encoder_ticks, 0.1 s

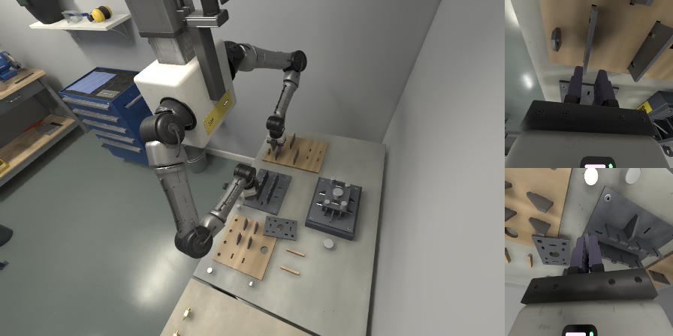R joints 21 36 -81 127 26 -94 50, 211 -107 113, 0 -1 -100, -56 83 -1, 6. L joints 57 53 -125 126 30 -61 6, 218 248 87, 0 0 -100, 100 -1 0, 22. Torso joints 595. Base. Camera 556 -600 1022, -34 55 -76, 91 38 -13
2292,2458,1124,3491,2349,979,2616,6,2694,2654,628,3481,2388,1356,2114,22,595,0,0,2048

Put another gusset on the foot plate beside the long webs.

2253,2358,1144,3469,2304,906,2749,0,2661,2700,648,3463,2372,1386,2070,22,595,0,0,2048
